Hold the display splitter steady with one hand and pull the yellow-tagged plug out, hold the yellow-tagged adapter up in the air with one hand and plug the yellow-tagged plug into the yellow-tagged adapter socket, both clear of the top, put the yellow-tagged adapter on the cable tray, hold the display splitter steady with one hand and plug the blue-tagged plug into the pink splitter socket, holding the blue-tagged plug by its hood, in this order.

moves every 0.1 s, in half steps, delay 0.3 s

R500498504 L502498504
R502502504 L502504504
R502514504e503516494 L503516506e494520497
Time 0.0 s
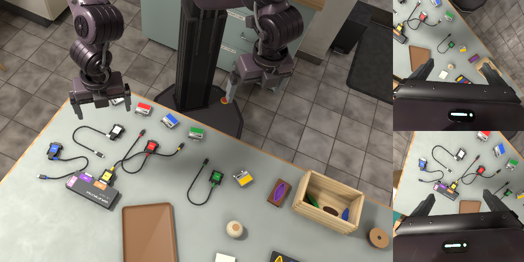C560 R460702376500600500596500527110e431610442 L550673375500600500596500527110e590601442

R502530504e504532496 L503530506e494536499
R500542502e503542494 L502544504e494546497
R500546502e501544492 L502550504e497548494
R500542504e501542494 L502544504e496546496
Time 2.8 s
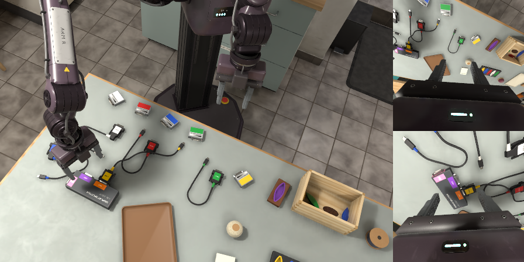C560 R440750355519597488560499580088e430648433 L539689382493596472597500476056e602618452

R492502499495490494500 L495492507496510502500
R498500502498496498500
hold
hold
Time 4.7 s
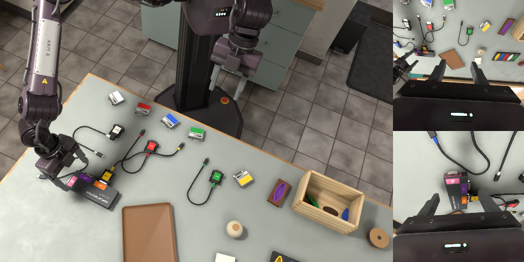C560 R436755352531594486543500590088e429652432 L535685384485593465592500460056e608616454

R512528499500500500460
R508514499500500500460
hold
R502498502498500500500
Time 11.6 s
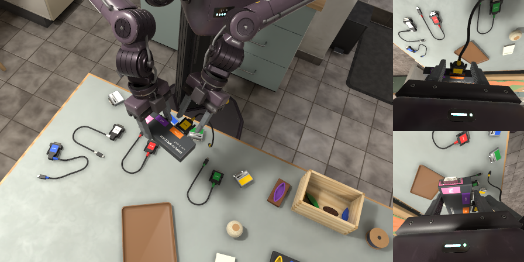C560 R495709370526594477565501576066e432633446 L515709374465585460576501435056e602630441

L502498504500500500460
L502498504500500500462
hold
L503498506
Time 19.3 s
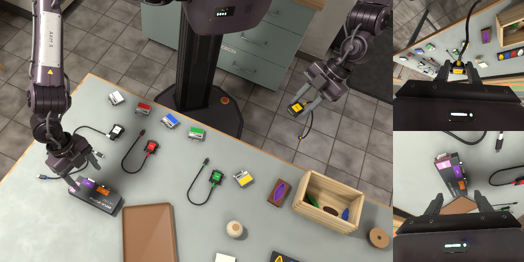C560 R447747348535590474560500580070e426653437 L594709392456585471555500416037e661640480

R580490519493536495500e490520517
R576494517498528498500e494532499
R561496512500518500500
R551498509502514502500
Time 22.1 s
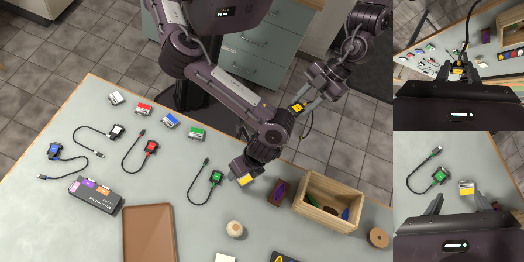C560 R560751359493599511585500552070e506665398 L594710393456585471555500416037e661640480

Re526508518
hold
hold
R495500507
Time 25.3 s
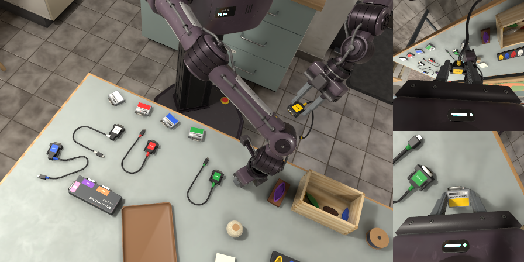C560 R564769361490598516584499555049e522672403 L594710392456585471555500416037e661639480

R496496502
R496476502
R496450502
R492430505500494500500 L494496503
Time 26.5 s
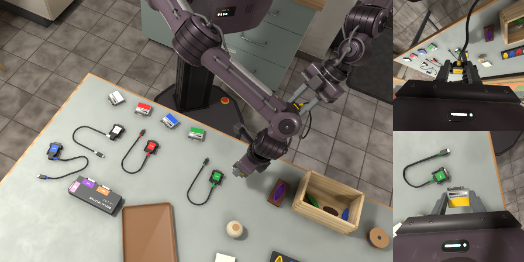C560 R558750363486598512561499579049e513656402 L590710392454585474550500413037e659639477

R459470514500424500500e454464506 L465498495500514500500
R459470512498424500500e450468507 L463498495500512500500
R459470512500424500500e447470509 L461500496500512500500
R459468514500422500500e443474509 L461498496500514500500
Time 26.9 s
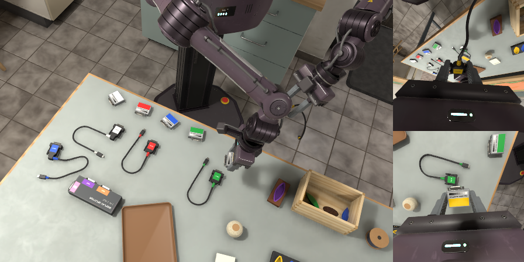C560 R549744366482598502507499600049e505643404 L583710390452585479541500409037e656637472

R461468514500422500500e435482510 L461498496498514500500
R463468513500424500500e433486512 L463498493498512500500
R465468513500424500500e433486516 L463498493500512500500
R463470513500422500500e427494515 L461498494500514500500
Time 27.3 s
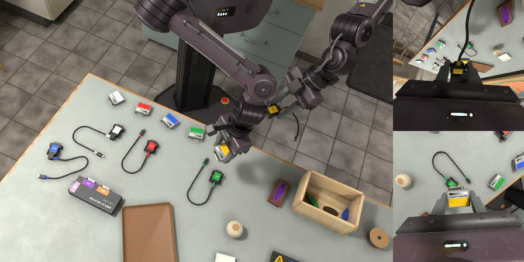C560 R540737368484598491450500587049e491635406 L576710389450585484532501405037e652635466

R463470515500422500500e425496519 L459498496500514500500
R463470515500424500500e423506519 L459498494500512500500
R465468515500424500500e424510523 L459498494500512500500
R465468515500422500500 L459500494500514500500
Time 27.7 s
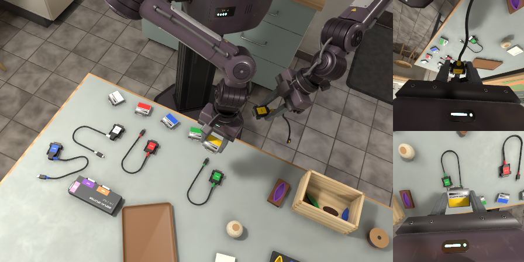C560 R532730371492598484410500544049e475632410 L567710387448585489522500402037e646635460

R465470517500422500500e430518527 L459498494500514500500
R466470519500422500500e432524526 L459498494498512500500
R464470519500422500500e443518531 L457498494498512500500
R464470519500422500500e451510535 L457498494500512500500
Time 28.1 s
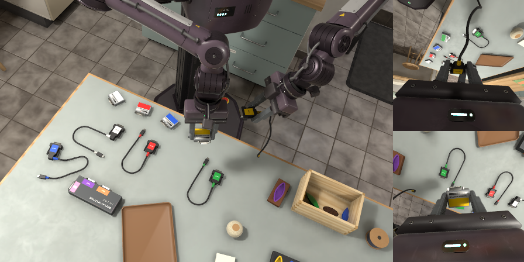C560 R524724374503598482401500487049e458633416 L558710385448585494512501401037e640634453

R466470519500422500500 L459498494500512500500
R466468519498422500500 L457500494500514500500
R466470519498426500500 L457500492500512500500
R471474517500436502500 L461498494500510500500
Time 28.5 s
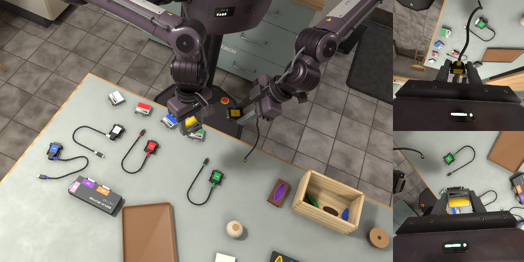C560 R516718377513598487425501434049e444637424 L549709383448585499502500400037e632634448

R477478514500448502500 L466496497498508500500
R485484511500462500500e499492508 L464498501498506502500
R491490509500478500500 L458498504500504502500
R497494506500490502500 L458498506500502500500
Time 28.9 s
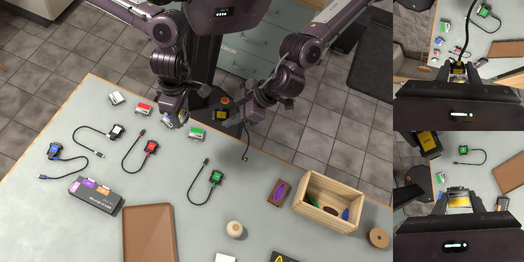C560 R509711381519598495471500404049e437640430 L539710381448585504493501400037e623635442

L462498506
L476498504
L490498505
hold
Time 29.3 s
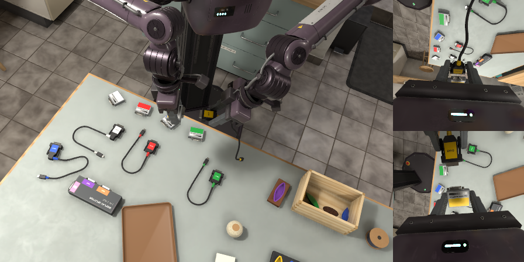C560 R506709382519598499490501401049e436639432 L530710381448585506489501401037e617636439

L502498504
hold
hold
hold
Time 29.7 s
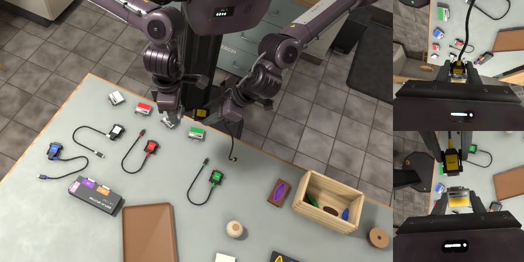C560 R506709382519598499490501401049e436639431 L526710382448585506489500401037e615636439

hold
R504498502
R506498501
hold
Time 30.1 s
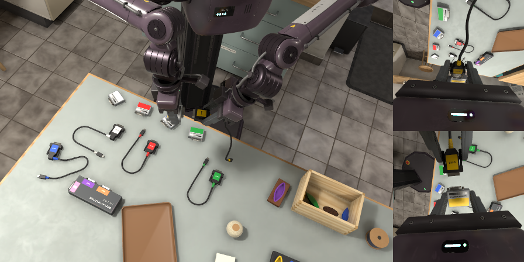C560 R506709382519598499490501400049e436639431 L526710382448585506489500401037e615636439

R502498504
hold
hold
hold
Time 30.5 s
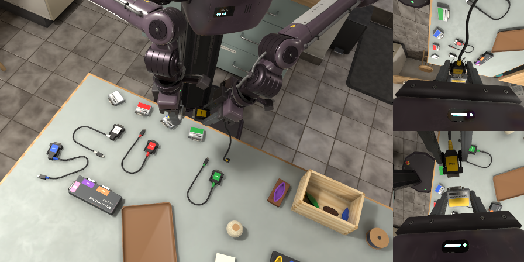C560 R507709382519598499490501401049e436638431 L526710382448585506489500401037e615636439

hold
hold
hold
hold
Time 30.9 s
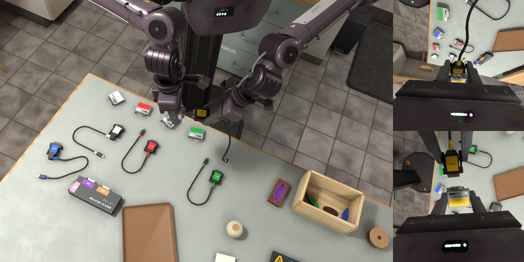C560 R507709382519598499490501401049e436638431 L526710382448585506489500401037e615636439

hold
hold
hold
hold
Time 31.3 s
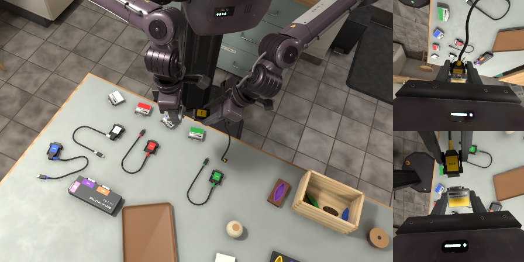C560 R507709382519598499490501401049e436638431 L526710382448585506489500401037e615636439

hold
hold
hold
L496498502
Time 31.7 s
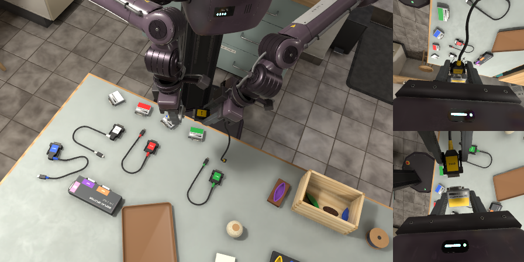C560 R507709382519598499490501401049e436638431 L526710382448585506489500401037e615636439

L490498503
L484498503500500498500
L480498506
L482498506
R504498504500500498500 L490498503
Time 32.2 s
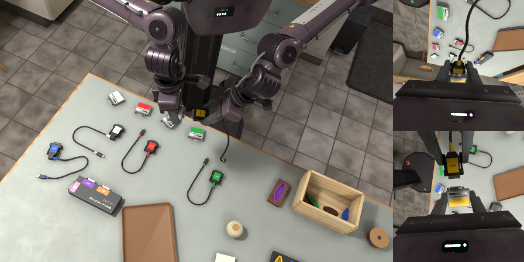C560 R507709382519598499490501401049e436638431 L525709381448585506489500401037e614636438

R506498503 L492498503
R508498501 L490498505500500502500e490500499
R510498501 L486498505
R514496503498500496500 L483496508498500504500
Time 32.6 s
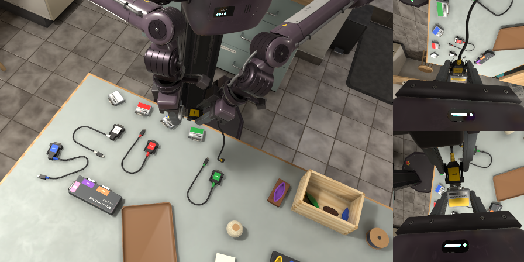C560 R507709382519598499490501401049e436639431 L521709382449586506489501401037e611636437

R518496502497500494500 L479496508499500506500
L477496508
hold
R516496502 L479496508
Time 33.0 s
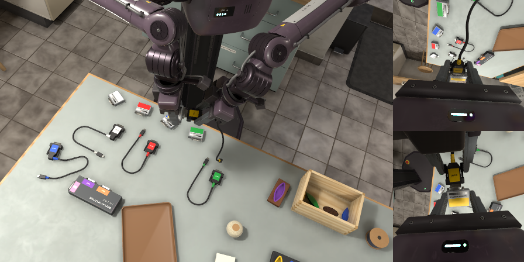C560 R507710382518598499489501401049e437638431 L521710382450586506490501400037e609635438

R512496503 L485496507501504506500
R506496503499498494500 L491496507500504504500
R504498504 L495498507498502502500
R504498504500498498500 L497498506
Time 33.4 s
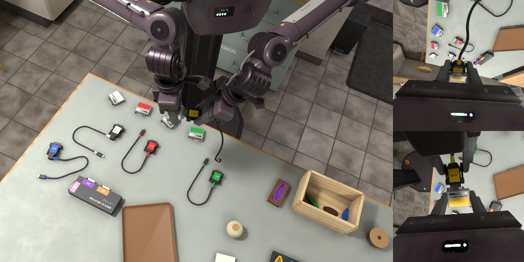C560 R507710382517598499489501401049e437638431 L521710382450586505491501400037e609635438

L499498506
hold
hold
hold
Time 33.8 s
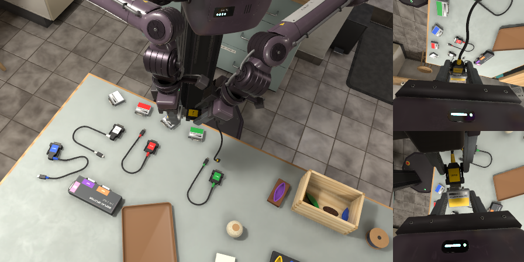C560 R506709382519598499490501401049e436639431 L521710382450586505490500400037e609635438

hold
hold
hold
hold
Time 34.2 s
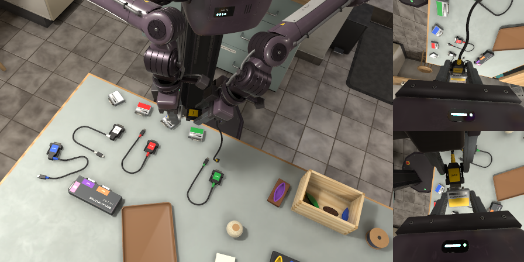C560 R506709382519598499490501401049e436639431 L521710382449586505490500400037e609635438

L502498504
L506498503
hold
L502498504500500504500
L498496504
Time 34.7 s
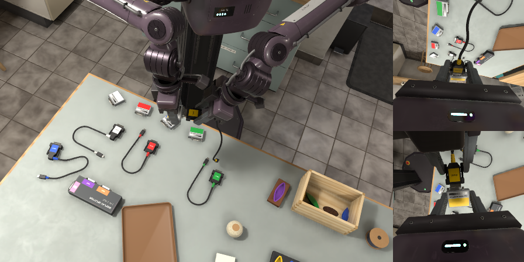C560 R507709382519598499490501401049e436639431 L521709382449586505490500401037e609635438

L495496507500500504500
R504498502 L490496505
R506500501 L488496505
R510498501 L486496505500500504500
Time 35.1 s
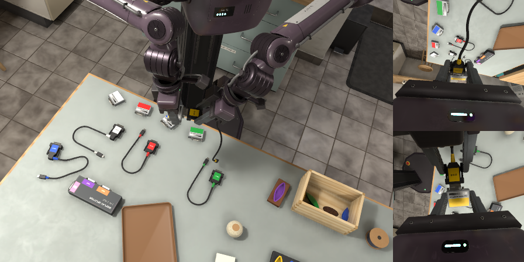C560 R507709382519598499490501401049e436639431 L521709382448585506490501401037e611636438

R514498503 L483494508
R516498502498500496500 L479494508
R516498502497500494500 L477494508499502506500
R516498501 L476494506
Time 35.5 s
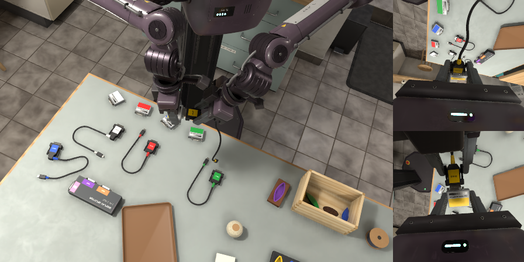C560 R507709382518598499490501401049e437638431 L520710382447585506491501400037e610636437

hold
R514496503 L483494508
R510496503500498496500 L489494507499502506500
R506498503 L493496507500502504500
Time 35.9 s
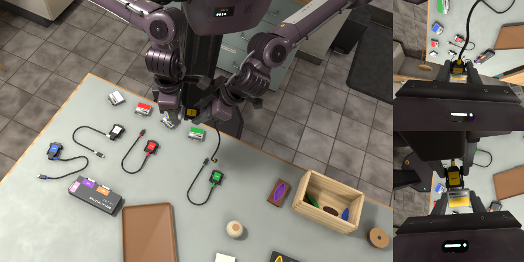C560 R507710382518598499489500401049e437638431 L519710382448585506491501400037e610636437

R502500504 L497496506500502502500
L499496506
hold
R502498502
